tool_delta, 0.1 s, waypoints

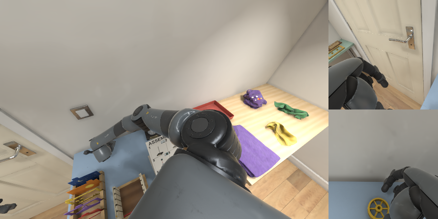R -409 758 358, -36 93 0, 6 2 100, 37, tips 17 10 114, 27 83 116, 6 44 75, -13 41 66. L -527 471 31, 6 96 28, 100 -4 -7, 26, tips 17 -17 123, 26 -75 125, 6 -43 75, -13 -40 66. Base. Head -55 45. Camera 802, 0 70 71, 100 0 0

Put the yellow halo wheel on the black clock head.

R500501502500499501499t500500500i500500500m500500500r500500499 L500500500500500501501t500500500i500500500m500499499r500500500 B500500500
